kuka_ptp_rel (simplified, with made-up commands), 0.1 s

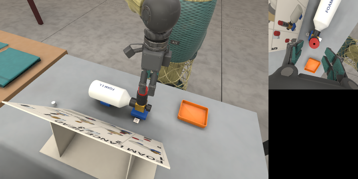R joints 133 22 58 88 130 81 136, 768 -35 203, 0 0 -100, -100 -8 -1, 70. Torso joints 478. Camera 1109 20 563, -62 -20 -76, -34 94 4

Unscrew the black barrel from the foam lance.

PTP_REL {A1 -0.41, A2 0.76, A3 -0.57, A4 0.79, A5 -0.64, A6 -0.82, A7 -0.20}
